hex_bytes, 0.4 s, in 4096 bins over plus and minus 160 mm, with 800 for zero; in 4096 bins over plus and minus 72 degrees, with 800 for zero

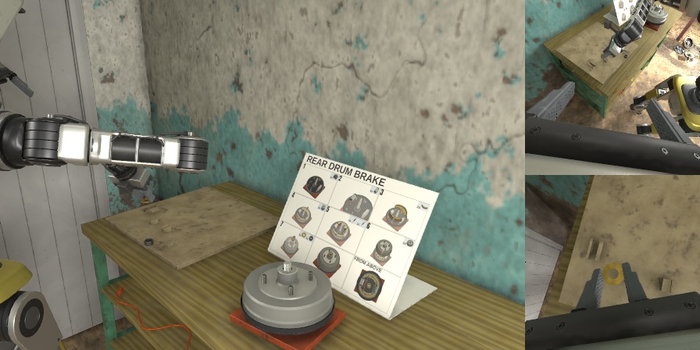R -363 538 1337, 23 83 51, 91 0 -41, 31. L -728 242 1389, 74 64 -20, -33 9 -94, 110. Base. Camera 631, -1 34 94, 100 2 0

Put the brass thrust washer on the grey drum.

848C4572C7217F4945CF9800800800800800800000800800800
